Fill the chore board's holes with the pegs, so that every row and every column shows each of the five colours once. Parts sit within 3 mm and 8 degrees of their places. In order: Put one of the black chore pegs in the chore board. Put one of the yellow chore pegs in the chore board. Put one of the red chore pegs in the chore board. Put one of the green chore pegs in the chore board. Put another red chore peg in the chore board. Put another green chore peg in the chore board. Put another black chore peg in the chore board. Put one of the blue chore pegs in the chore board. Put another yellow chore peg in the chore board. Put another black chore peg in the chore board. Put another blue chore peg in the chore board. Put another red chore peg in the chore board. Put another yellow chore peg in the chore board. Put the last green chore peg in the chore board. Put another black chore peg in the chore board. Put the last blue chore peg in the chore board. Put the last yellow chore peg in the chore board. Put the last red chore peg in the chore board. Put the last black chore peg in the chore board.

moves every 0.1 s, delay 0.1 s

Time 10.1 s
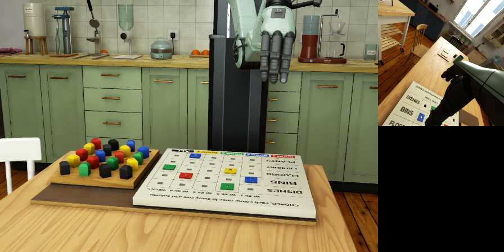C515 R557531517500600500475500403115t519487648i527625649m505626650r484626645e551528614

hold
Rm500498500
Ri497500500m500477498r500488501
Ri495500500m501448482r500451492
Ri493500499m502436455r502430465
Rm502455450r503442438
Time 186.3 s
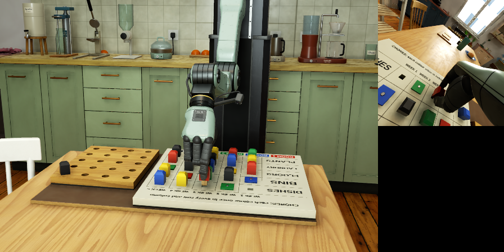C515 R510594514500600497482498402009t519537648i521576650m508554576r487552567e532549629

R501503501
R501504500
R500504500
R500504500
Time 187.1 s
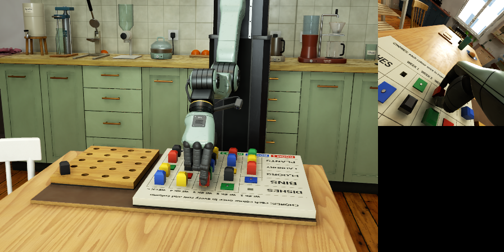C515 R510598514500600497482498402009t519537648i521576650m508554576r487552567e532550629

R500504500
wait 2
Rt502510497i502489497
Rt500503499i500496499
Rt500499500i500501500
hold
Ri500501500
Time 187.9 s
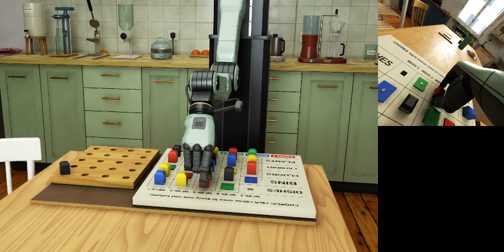C515 R510599514500600497482497402011t519535648i521577650m508554576r487552567e532550629

Rt500499500i500501500
Rt500497500i499503500
Rt500496500i499504500
Rm500499502r500499502
Rm500499507r500498506
R500499500
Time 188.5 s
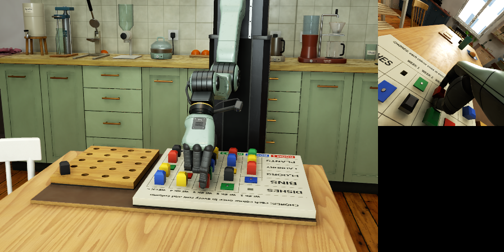C515 R510599514500600497482498402017t519531648i520581650m508553577r487552567e532550629

R500496500m500500504r500499507
R500490500m500498505r500499506
R500482500r500499506
R497477501500501500500t500499501m500499504
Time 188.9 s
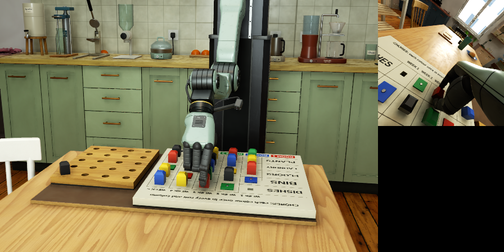C515 R510597514500600497482497402017t519531648i520582650m508552584r487549576e532550629

R479479505500506500500
R460485509500512500500m500501502
R450493511500515500500
R448498512501515500500m499501502
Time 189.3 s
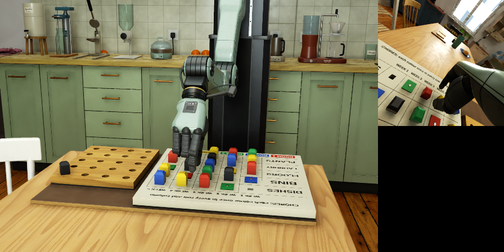C515 R501588516500600497473497404018t519530649i520582650m508551588r487549579e529549629

R447500512501515500500m499501501
R448500512500516501500
R448500512500516501500m500501501
R447500512501515501500
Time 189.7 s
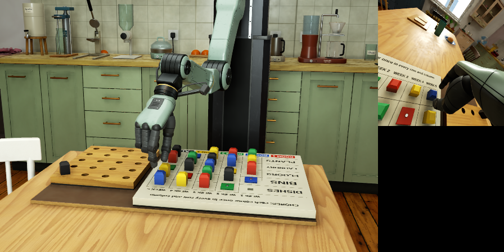C515 R478588522500600497451498413018t519530649i520582650m508552589r487549579e523548629

R447500512501515501500
R447499511500516501500
R448500512500516501500
R448499512500516501500
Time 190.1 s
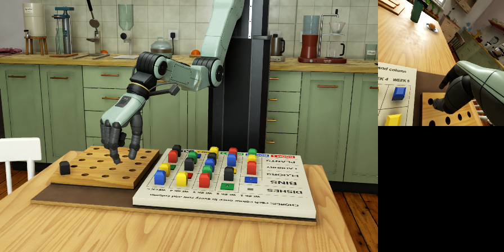C515 R454588527499600498432498427018t519530649i520582650m508552590r487549580e515544627

R448500512500516500500
R448500511500515500500
R448501511501515501500
R452502511501514501500
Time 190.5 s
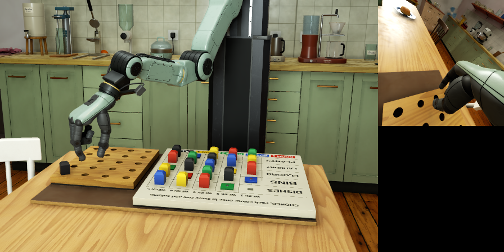C515 R431588533500600498416499445018t519530649i520582650m508552590r487549580e505538623

R464504508500511501500
R479506505500507501500
R491505502
hold
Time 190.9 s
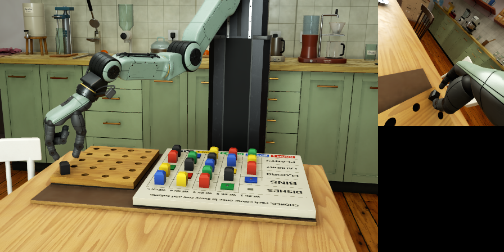C515 R414590537500600499408499460018t519530649i520582650m508552590r487549580e496530619

hold
R501500500
hold
hold
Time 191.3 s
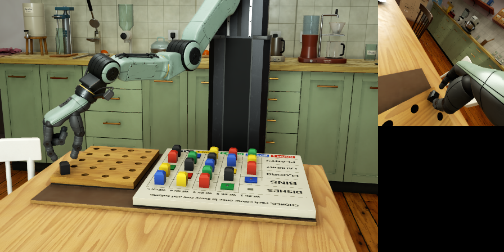C515 R414590537499600499408499460018t519530649i520582650m508552590r487549580e496530619

R500508500
R500516500
R500519500
R500517499
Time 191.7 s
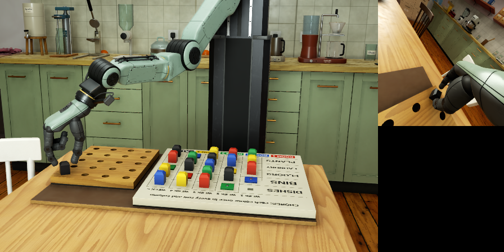C515 R414595537499600500408499460018t519530649i520582650m508552590r487549580e496529619

R501511500
R501503500
hold
hold
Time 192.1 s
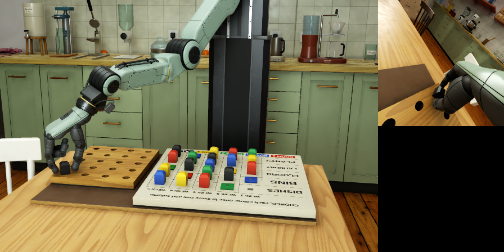C515 R414599537499600500408499460018t519530649i520582650m508552590r487549580e495529618

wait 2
Rt500505500i500496500
Rt501507500i501495500
Ri501495500
Rt500506500i501495500
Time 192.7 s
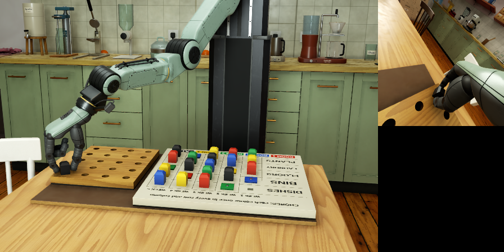C515 R414599536499600499408499460011t520535649i521579650m508552590r487549580e495529618

Rt500502499i500498499
Rt500507498i500493498m500500498r500500499
Rt501512496i501488496m500499496r500500496
Rt501516495i502485496
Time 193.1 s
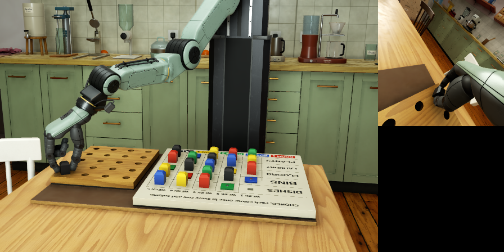C515 R414599536499600499408499460009t519537649i521577650m508553589r487549579e495529618

R500497500m500500496r500500496
R500492500m500500496r500500497
R500485500t502514496m500500496r500500497
R500477500m500500496r500500497
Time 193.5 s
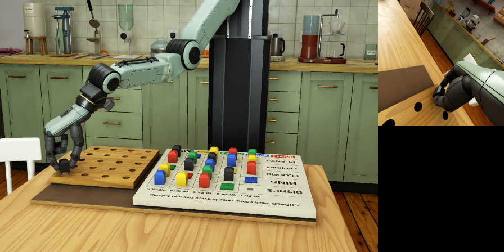C515 R414596536499600499408499460007t519538648i521577650m508552583r487549574e495529619

R508472498500498500500m500500496r500501497
R523470495500495500500
R537477493500492500500m500500497r500501497
R545489491501490500500
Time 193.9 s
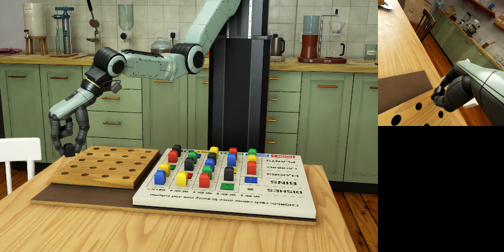C515 R420584535498600499410498456007t519538648i521577650m508552579r487550570e499533620

R549498489501489499500m500501498r500501498
R550501489500489499500
R551501489500489500500
R551501489500488500500m500501499r499501499
